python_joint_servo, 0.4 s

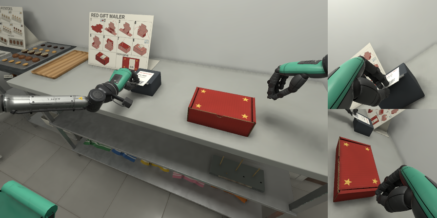R joints 75 43 -56 82 90 -67 -23, 595 -139 1018, 2 11 -99, 57 81 11, 0, tips 15 43 123, 22 52 125, 4 50 125, -13 51 121, -28 53 110. L joints 99 81 -121 109 -38 -35 127, 589 364 963, 71 -1 -70, -70 0 -72, 3, tips 15 -36 124, 21 -52 125, 4 -55 125, -13 -52 123, -28 -51 110. Torso joints 267. Base. Head 22 38. Camera 123 32 1326, 67 29 -69, 37 -93 -4
right.servo_j([1.301, 0.746, -0.983, 1.438, 1.575, -1.167, -0.396])
right.gripper.move(0.000)
right.move_thumb(0.015, 0.043, 0.123)
right.move_index(0.022, 0.052, 0.125)
right.move_middle(0.004, 0.050, 0.125)
right.move_ring(-0.013, 0.051, 0.121)
right.move_little(-0.028, 0.053, 0.110)
left.servo_j([1.727, 1.407, -2.117, 1.908, -0.655, -0.606, 2.224])
left.gripper.move(0.003)
left.move_thumb(0.015, -0.036, 0.124)
left.move_index(0.021, -0.052, 0.125)
left.move_middle(0.004, -0.055, 0.125)
left.move_ring(-0.013, -0.052, 0.123)
left.move_little(-0.028, -0.051, 0.110)
torso.move(0.267)
base.move(0.000, 0.000, 0.000)
head.move(0.383, 0.665)

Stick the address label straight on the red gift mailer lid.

right.servo_j([1.302, 0.745, -0.984, 1.436, 1.575, -1.168, -0.396])
right.move_thumb(0.015, 0.045, 0.122)
right.move_index(0.021, 0.050, 0.125)
right.move_middle(0.005, 0.050, 0.125)
left.servo_j([1.741, 1.418, -2.110, 1.918, -0.620, -0.588, 2.194])
left.gripper.move(0.000)
left.move_thumb(0.016, -0.051, 0.119)
left.move_index(0.020, -0.043, 0.122)
left.move_middle(0.004, -0.050, 0.123)
left.move_ring(-0.012, -0.048, 0.121)
left.move_little(-0.028, -0.050, 0.110)
head.move(0.382, 0.665)
